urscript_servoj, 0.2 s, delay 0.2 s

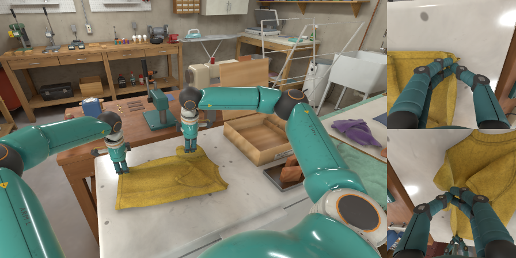R joints 131 57 -85 93 -84 87 75, 581 -109 941, 22 -5 -97, -96 18 -22, 0, tips 0 -6 146, 12 5 147, -12 4 147. L joints 138 56 -110 84 -72 64 42, 634 137 885, 21 -4 -98, 96 -17 22, 0, tips 0 6 146, 12 -5 147, -12 -5 147. Torso joints 356. Base. Camera -8 133 1424, 77 -35 -53, -41 -91 0
servoj([2.2950, 0.9915, -1.4748, 1.6259, -1.4724, 1.5142, 1.3176]) # right
rq_move(255) # right
set_thumb([0.000, -0.006, 0.146]) # right
set_index([0.012, 0.005, 0.147]) # right
set_middle([-0.012, 0.004, 0.147]) # right
servoj([2.4167, 0.9715, -1.9123, 1.4636, -1.2567, 1.1217, 0.7246]) # left
rq_move(255) # left
set_thumb([0.000, 0.006, 0.146]) # left
set_index([0.012, -0.005, 0.147]) # left
set_middle([-0.012, -0.005, 0.147]) # left
set_torso([0.356])
set_base([0.000, 0.000, 0.0000])

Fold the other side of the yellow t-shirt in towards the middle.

servoj([2.3042, 1.0297, -1.4819, 1.8343, -1.5468, 1.4914, 1.4936]) # right
set_thumb([0.000, 0.019, 0.132]) # right
set_index([0.012, -0.014, 0.137]) # right
set_middle([-0.012, -0.016, 0.137]) # right
servoj([2.4402, 1.0228, -1.9371, 1.5872, -1.3518, 1.0409, 0.8255]) # left
set_thumb([0.000, -0.017, 0.132]) # left
set_index([0.012, 0.012, 0.138]) # left
set_middle([-0.012, 0.014, 0.137]) # left
